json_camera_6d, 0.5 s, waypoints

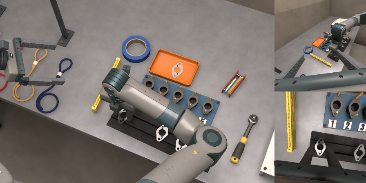R -50 85 1629, 6 44 90, 89 38 -25, 41. L -260 -90 1442, 84 3 54, 27 84 -47, 128. Camera 1507, -5 -46 -89
{"right": {"position": [-0.050, 0.085, 1.629], "rotation": [0.445, -0.814, 0.372, 0.893, 0.376, -0.245], "gripper": 0.041}, "left": {"position": [-0.260, -0.090, 1.442], "rotation": [0.472, -0.542, -0.695, 0.273, 0.840, -0.469], "gripper": 0.128}}

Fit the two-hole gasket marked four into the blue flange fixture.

{"right": {"position": [-0.051, 0.073, 1.608], "rotation": [0.445, -0.814, 0.372, 0.893, 0.376, -0.246], "gripper": 0.030}, "left": {"position": [-0.260, -0.090, 1.442], "rotation": [0.472, -0.541, -0.696, 0.273, 0.840, -0.468], "gripper": 0.128}}
